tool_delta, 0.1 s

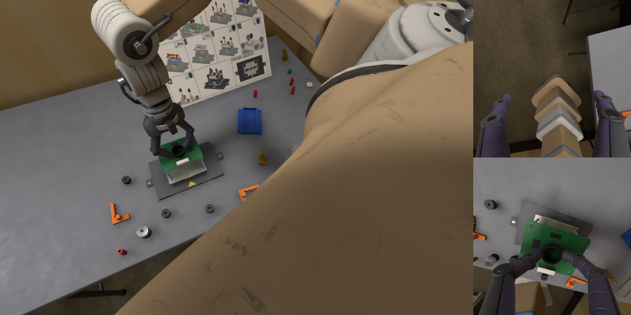R -153 497 313, 3 100 -4, 76 0 65, 29, tips 0 -23 146, 0 23 146. L -459 400 -221, 0 100 0, -22 0 97, 126, tips 0 75 146, 0 -74 147. Base. Head -54 60. Camera 616, 0 87 50, 100 0 0

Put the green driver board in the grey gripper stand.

R500500502500500500485t500512496i500482494 L500500500500500500500 B500500500 E501500
